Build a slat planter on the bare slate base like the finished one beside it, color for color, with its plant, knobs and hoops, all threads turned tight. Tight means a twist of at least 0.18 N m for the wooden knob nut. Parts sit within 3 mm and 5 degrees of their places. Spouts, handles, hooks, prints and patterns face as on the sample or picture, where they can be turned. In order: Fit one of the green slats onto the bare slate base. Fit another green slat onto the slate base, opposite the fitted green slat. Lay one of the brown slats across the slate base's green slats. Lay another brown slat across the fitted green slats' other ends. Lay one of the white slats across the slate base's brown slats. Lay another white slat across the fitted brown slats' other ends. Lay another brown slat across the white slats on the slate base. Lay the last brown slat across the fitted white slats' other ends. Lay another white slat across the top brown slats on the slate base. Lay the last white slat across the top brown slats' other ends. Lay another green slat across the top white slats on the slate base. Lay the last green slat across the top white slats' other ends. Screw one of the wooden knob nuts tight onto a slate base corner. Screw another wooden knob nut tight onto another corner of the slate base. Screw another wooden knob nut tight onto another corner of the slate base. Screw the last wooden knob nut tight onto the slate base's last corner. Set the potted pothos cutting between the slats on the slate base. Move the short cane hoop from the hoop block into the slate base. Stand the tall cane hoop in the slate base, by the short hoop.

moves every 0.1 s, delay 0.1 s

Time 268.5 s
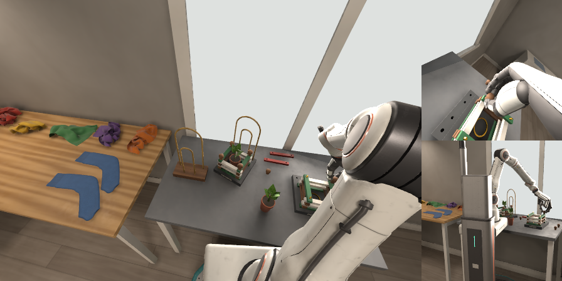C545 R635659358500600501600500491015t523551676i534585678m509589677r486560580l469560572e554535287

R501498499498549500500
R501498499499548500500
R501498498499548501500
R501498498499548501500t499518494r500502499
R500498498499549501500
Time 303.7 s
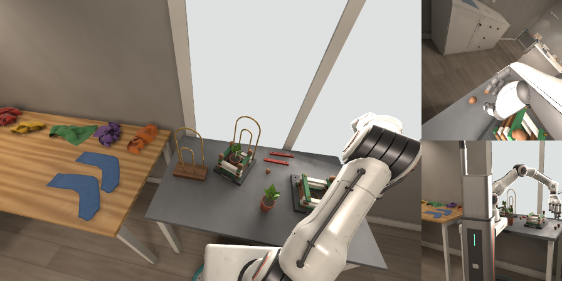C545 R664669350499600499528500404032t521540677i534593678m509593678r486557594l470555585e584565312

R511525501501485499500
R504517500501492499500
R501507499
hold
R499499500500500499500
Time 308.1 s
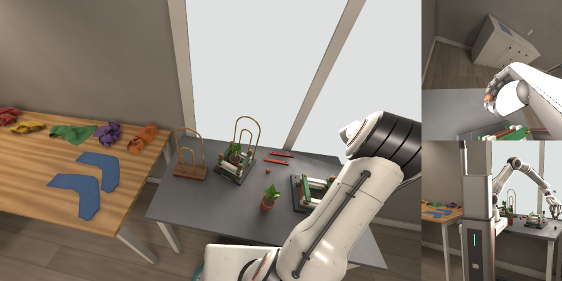C545 R660669350500600500570500429017t521547676i533584678m509587678r486559580l469559573e574551303

R468475485500476501500t501516495
R468478484499475501500m500490496
R468481483500475501500
R469482484500476501500
R470484484500476501500
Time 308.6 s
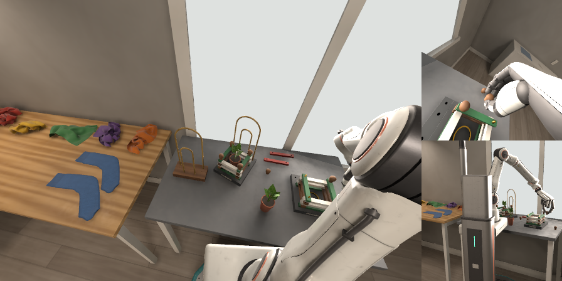C545 R641654341500600500597500475016t521548677i533584678m509587678r485561579l469560572e553533281

R470486484500475501500
R475491486500478501500
R481496488500480501500
R488503493500486501500
R495507497501493501500
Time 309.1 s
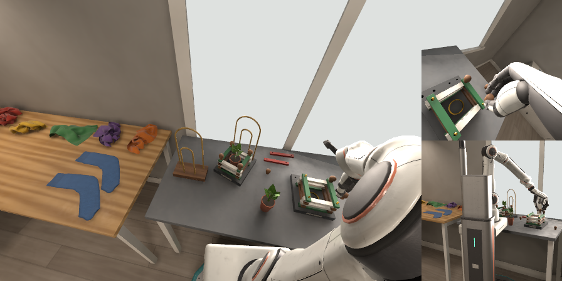C545 R628649334501600499598500518016t521548677i533584678m509587678r485561579l469560572e537529261

R499505500501497501500
R500501500
hold
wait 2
Rt500515496
hold
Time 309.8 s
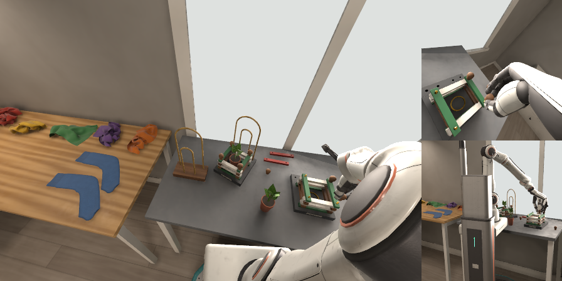C545 R627651333500600500598500522016t521548677i533584678m509587678r485561579l469560572e535529260

hold
hold
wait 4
R501500500
hold
R500500500
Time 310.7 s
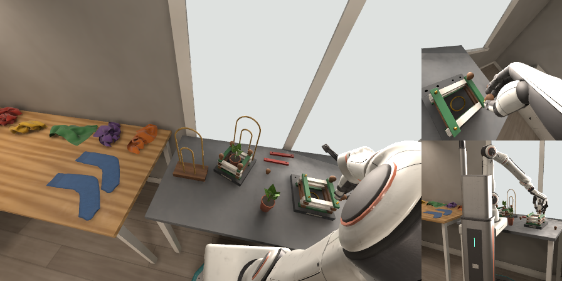C545 R627651334500600500598500522016t521548677i533584678m509587678r485561579l469560572e536529260

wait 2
R501504498
R502507497
R502508497
R501508498
R500508499
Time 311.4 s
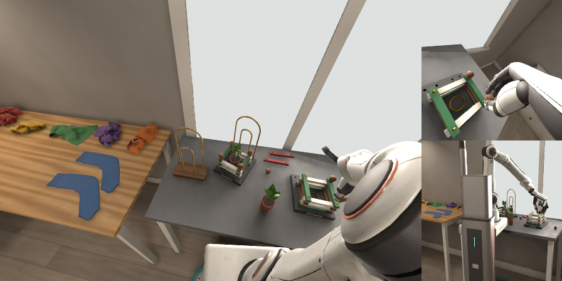C545 R628654333500600500598500522016t521547677i533584678m509587678r485561579l469560572e537529262

R499508499
R499506499500500499500
R500505500
R500503500
R500501500
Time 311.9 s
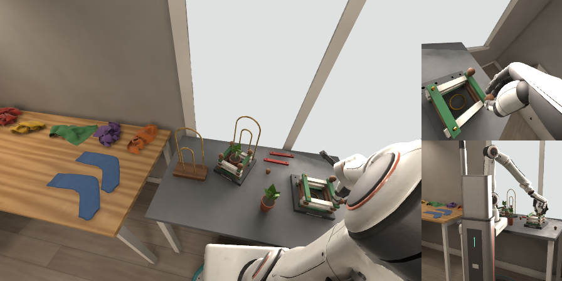C545 R628658332500600500598500522016t521547677i533583678m509586678r485561579l469560572e539529263

hold
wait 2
R499501500500505500500t500520493i499492497m500489495
R498501500500513500500t500521493
R499501500500524500500
R500501501500534500500m499487495
